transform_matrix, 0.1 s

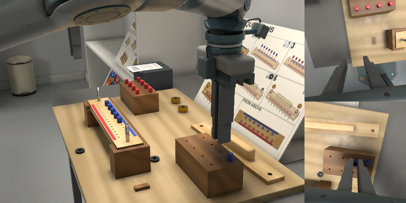R 636 -338 115, 0 0 -100, -2 -100 0, 11. L 462 204 184, 0 0 -100, -2 -100 0, 42. Camera 273 -921 441, 33 88 -35, 93 -37 -3
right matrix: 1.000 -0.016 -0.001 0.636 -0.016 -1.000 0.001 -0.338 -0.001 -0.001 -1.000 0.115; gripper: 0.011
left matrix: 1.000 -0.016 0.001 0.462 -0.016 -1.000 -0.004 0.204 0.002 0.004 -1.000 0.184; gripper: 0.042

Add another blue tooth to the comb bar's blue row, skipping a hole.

right matrix: 1.000 -0.017 -0.003 0.627 -0.017 -1.000 0.001 -0.327 -0.003 0.000 -1.000 0.177; gripper: 0.000
left matrix: 1.000 -0.017 0.002 0.462 -0.017 -1.000 -0.004 0.204 0.002 0.004 -1.000 0.184
